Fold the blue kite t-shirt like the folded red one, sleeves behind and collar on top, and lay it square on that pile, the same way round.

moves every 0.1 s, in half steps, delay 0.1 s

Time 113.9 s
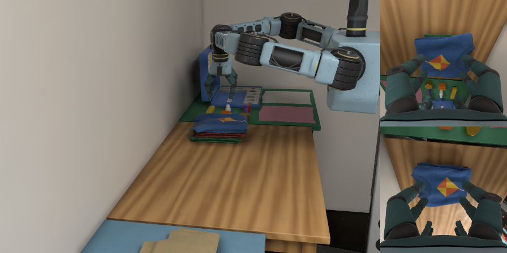C518 R532601691500600497599499489068t519458631i519542631m481542631r481458631e605543716 L529601659500600503401500511068t519542631i519458631m481458631r481542631e549546583

R535490509502500501500t500495500i500506500m500506500r500495500 L531490475t500505500i500495500m500495500r500505500
R541488511i500504500r500496500 L537488471r500504500
R544488512t500495500i500505500m500505500r500495500 L540488467498500499500t500505500i500495500m500495500r500505500e496482468
R548486513r500496500 L543486464
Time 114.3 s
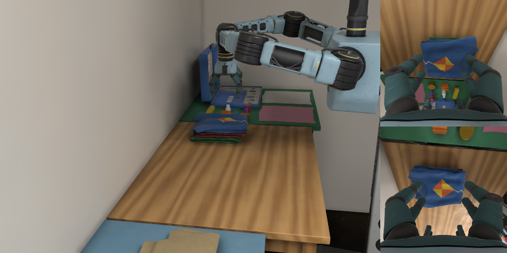C518 R538600693500600497599500489078t519453631i519547631m481547631r481453631e610542720 L534600655500600504401499511078t519547631i519453631m481453631r481547631e548544578

R552486514t500495500i500505500m500505500r500495500 L545486462t500505500i500495500m500495500r500505500
R556486515502500501500r500496500 L548486461
R556486515t500495500i500505500m500505500r500495500 L548486459498500499500t500505500i500495500m500495500r500505500
R558484516i500504500m500504500r500496500 L550486460r500504500
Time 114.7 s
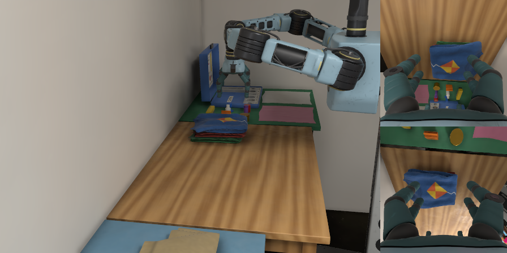C518 R546598696499600498599501489088t519448631i519551631m481552631r481449631e618541726 L541598649499600503401499511088t519552631i519449632m481449631r481551631e547541571

R558484514t500496500i500505500m500505500r500495500 L550484460t500504500i500495500m500495500r500505500
R556484515i500504500e546492523 L550484460496500499500
R554486515502500499500t500496500i500505500m500505500r500495500 L548486461t500504500i500495500m500495500r500505500
R552486514 L545486462
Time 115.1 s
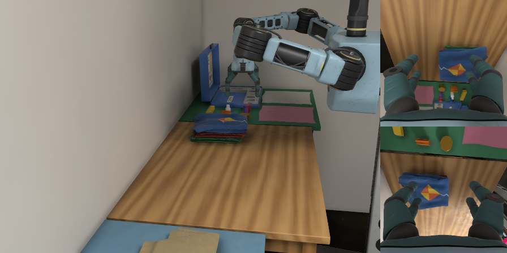C518 R555595698499600499599501489097t519443631i519556631m481556631r481444631e626539730 L549595643499600502401499511097t519557631i519444632m481444631r481556631e547539566

R551488512t500495500i500505500m500505500r500495500 L543488464t500505500i500495500m500495500r500505500
R547488511 L540488467
R543488510t500495500i500505500m500505500r500495500 L537488471t500504500i500495500m500495500r500505500
R537490510m500503500 L532490473498500499500
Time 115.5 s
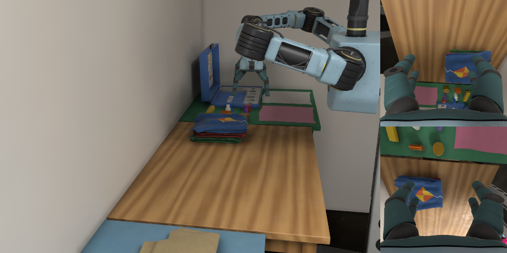C518 R563593701499600499599501489107t519438631i519562631m481562631r481439631e633540733 L556593638499600501401499511107t519562631i519439631m481439631r481561631e548537561

R531492508t500496500i500504500m500504500r500495500 L527492478t500504500i500495500m500495500r500505500
R521494506i500503500m500503500r500497500 L521494483m500497500
R516496502 L516496488
R508496500502500501500
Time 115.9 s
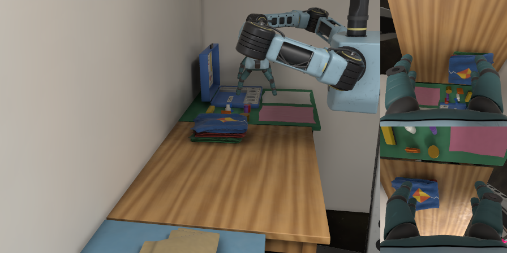C518 R567593702499600499599501489112t519434631i519566631m481566631r481434631e637540735 L559592636499600501401499511112t519566631i519434631m481434631r481566631e548537560

hold
hold
hold
hold
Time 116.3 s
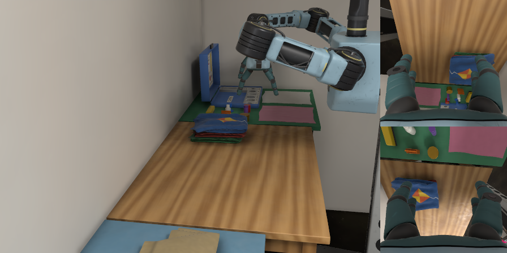C518 R567592702499600500599501489112t519434631i519566631m481566631r481434631e637540735 L560592635500600500401500511112t519566631i519434631m481434631r481566631e548536559

hold
hold
hold
hold
